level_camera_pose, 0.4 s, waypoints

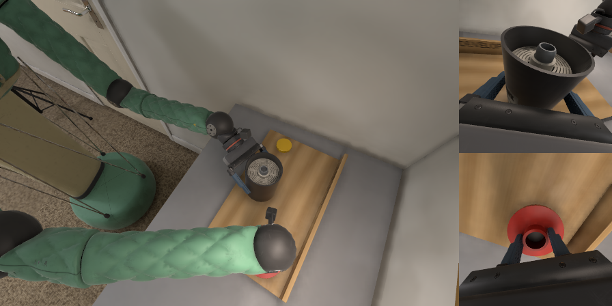R 55 673 42, 0 100 0, 100 0 8, 49. L 57 633 255, 59 38 -71, -77 0 -64, 108. Camera 719, -6 88 48, 100 6 0
R514668261500600500600500508049 L514658314559538429423500436108

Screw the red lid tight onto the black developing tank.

R514667260499600500600501508035 L514658314560537429423500436093
